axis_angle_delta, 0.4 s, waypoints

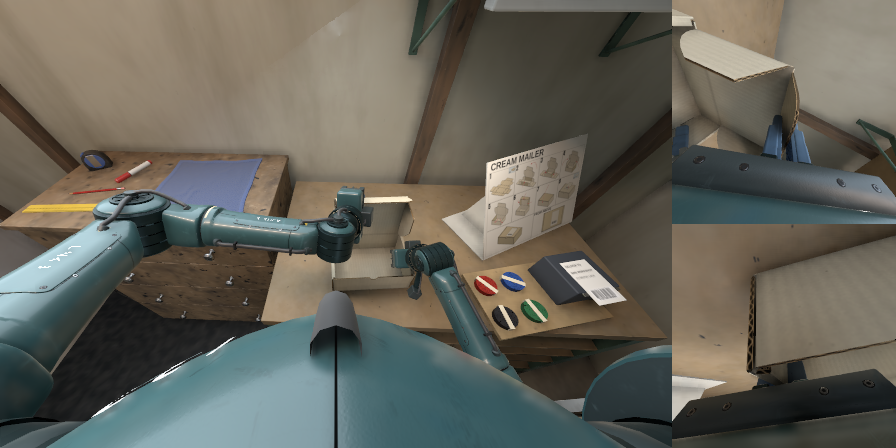R 480 -200 28, 56 3 -83, -5 100 1, 9. L 516 -59 228, 88 -29 -38, 40 1 91, 8. Base. Head 0 49. Camera 107 0 606, 66 0 -75, 0 -100 0

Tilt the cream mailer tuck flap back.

right position: 0.0 0.0 -0.1; rotation: -0.14 0.00 0.99 0.4; gripper: 0.5
left position: -0.6 0.2 -1.4; rotation: 0.10 -0.99 -0.02 26.3; gripper: 0.4
base: 0.0 0.0 0.0
